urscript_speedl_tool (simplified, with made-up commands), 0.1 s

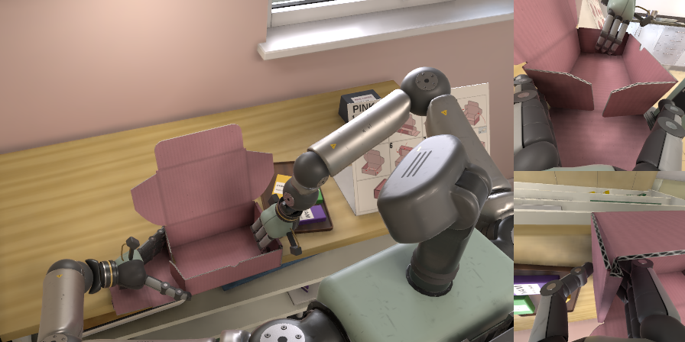R 60 1029 897, -26 93 24, -87 -12 -48, 5, tips 0 -17 143, 23 8 145, 0 6 145, -23 5 146. L -154 1028 814, 88 25 40, 41 0 -91, 126, tips 0 96 132, 23 -97 134, 0 -91 138, -23 -90 139. Base. Camera 1920, 2 67 75, 100 -3 0

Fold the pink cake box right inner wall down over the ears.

right: speedl(in_tool([0.003, -0.003, -0.004, 0.05, -0.08, -0.05]), a=5)
right: rq_move(255)
right: set_thumb([0.000, 0.000, 0.000])
right: set_index([0.000, 0.011, -0.010])
right: set_middle([0.000, 0.000, 0.000])
right: set_ring([0.000, 0.000, 0.000])
left: speedl(in_tool([-0.011, -0.001, -0.079, -0.03, -0.07, -0.01]), a=5)
left: rq_move(0)
left: set_thumb([0.000, 0.000, 0.000])
left: set_index([0.000, 0.013, 0.013])
left: set_middle([0.000, 0.000, 0.000])
left: set_ring([0.000, 0.000, 0.000])
set_base([0.000, 0.000, 0.00])
